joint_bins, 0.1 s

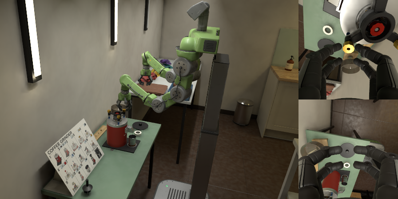R joints 28 -6 66 54 118 150 -102, 471 -406 1050, 0 0 -100, -98 -21 0, 20, tips 19 -18 131, 18 18 130, -18 18 130, -18 -18 130. L joints -19 3 33 77 146 127 1, 518 -7 995, 11 -25 -96, 91 41 0, 27, tips 18 21 146, 18 -21 147, -18 -21 147, -18 20 146. Torso joints 848. Base. Camera -53 1595 1811, 21 -89 -40, -96 -26 7

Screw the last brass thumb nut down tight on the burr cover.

128 128 128 128 128 128 128 41 128 128 128 128 128 128 128 128 128 128 128 128 124 127 125 134 119 124 174 53 128 128 128 128 128 128 128 128 128 128 128 128 128 128 128 128
